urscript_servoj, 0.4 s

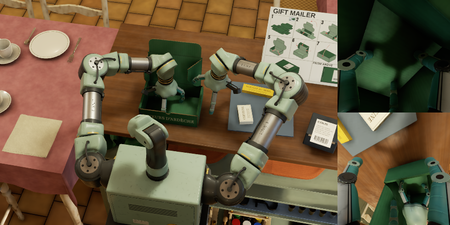R joints 120 29 -117 101 -94 74 98, 534 -110 118, 20 13 -97, -59 81 -1, 142, tips 0 -82 147, 71 41 147, -74 43 145. L joints 105 18 -115 88 -97 83 100, 529 71 17, 0 -1 -100, 50 87 -1, 101, tips 0 58 146, 51 -29 146, -52 -30 147. Torso joints 292. Base. Camera -684 -191 1555, 60 13 -79, 18 -98 -3
servoj([2.0923, 0.5038, -2.0492, 1.7608, -1.6373, 1.2867, 1.7170]) # right
rq_move(0) # right
set_thumb([0.000, -0.082, 0.147]) # right
set_index([0.071, 0.041, 0.147]) # right
set_middle([-0.074, 0.043, 0.145]) # right
servoj([1.8351, 0.3074, -2.0079, 1.5356, -1.7014, 1.4528, 1.7504]) # left
rq_move(73) # left
set_thumb([0.000, 0.058, 0.146]) # left
set_index([0.051, -0.029, 0.146]) # left
set_middle([-0.052, -0.030, 0.147]) # left
set_torso([0.292])
set_base([0.000, 0.000, 0.0000])

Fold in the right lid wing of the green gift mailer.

servoj([2.0771, 0.6276, -2.0701, 1.6573, -1.5485, 1.3592, 1.1603]) # right
set_middle([-0.071, 0.041, 0.146]) # right
servoj([1.8133, 0.3026, -2.0215, 1.5397, -1.7219, 1.4325, 1.7738]) # left
rq_move(102) # left
set_thumb([0.000, 0.053, 0.147]) # left
set_index([0.043, -0.025, 0.147]) # left
set_middle([-0.044, -0.026, 0.147]) # left
